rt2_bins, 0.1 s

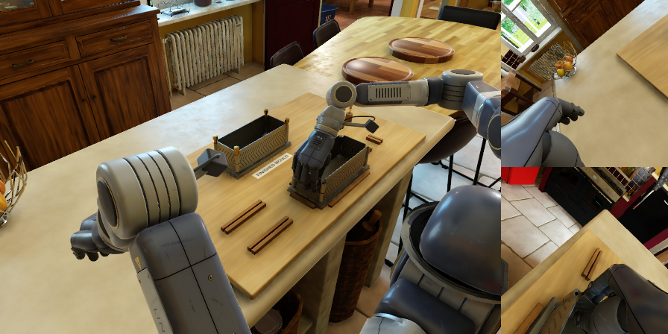R 448 -115 72, 1 5 -100, -7 100 5, 0, tips 15 38 124, 21 53 126, 4 52 124, -12 50 121, -27 50 109. L 419 403 269, 0 0 -100, -100 0 0, 96, tips 15 12 123, 21 -106 124, 4 -106 125, -13 -107 122, -28 -104 102. Base. Camera 81 538 677, 54 -60 -60, -75 -66 -1

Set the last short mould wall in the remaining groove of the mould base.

0 128 128 128 128 128 128 248 128 126 128 128 129 128 128 129 128 128 129 128 129 130 127 128 128 128 128 128 128 0 128 128 128 128 128 128 128 128 128 128 128 128 128 128 128 128 128 128
